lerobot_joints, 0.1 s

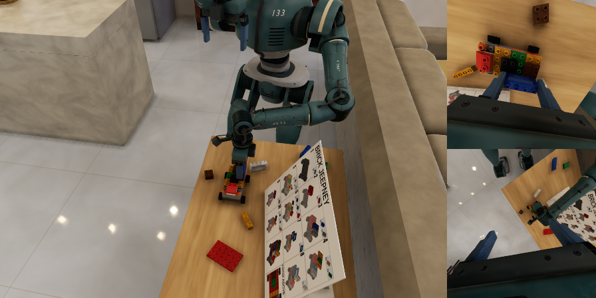R joints 136 6 -105 72 -44 97 -117, 416 15 505, 0 0 -100, 0 100 0, 110. L joints 65 27 -80 84 68 -86 162, 494 113 88, 1 0 -100, -96 -28 -1, 63. Torso joints 385. Base. Camera 1168 451 929, -61 -37 -70, -49 87 -3
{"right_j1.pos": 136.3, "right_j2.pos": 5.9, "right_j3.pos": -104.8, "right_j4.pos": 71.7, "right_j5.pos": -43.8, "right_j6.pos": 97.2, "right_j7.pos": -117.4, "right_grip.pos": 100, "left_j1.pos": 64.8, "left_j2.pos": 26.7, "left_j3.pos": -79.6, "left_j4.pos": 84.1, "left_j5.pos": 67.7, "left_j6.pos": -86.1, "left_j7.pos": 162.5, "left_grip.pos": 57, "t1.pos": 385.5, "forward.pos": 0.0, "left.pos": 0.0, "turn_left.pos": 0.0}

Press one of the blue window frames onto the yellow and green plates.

{"right_j1.pos": 136.3, "right_j2.pos": 5.8, "right_j3.pos": -104.8, "right_j4.pos": 71.7, "right_j5.pos": -43.8, "right_j6.pos": 97.2, "right_j7.pos": -117.4, "right_grip.pos": 100, "left_j1.pos": 64.8, "left_j2.pos": 26.6, "left_j3.pos": -79.6, "left_j4.pos": 83.8, "left_j5.pos": 67.8, "left_j6.pos": -86.1, "left_j7.pos": 162.3, "left_grip.pos": 48, "t1.pos": 385.6, "forward.pos": 0.2, "left.pos": 0.1, "turn_left.pos": 0.0}
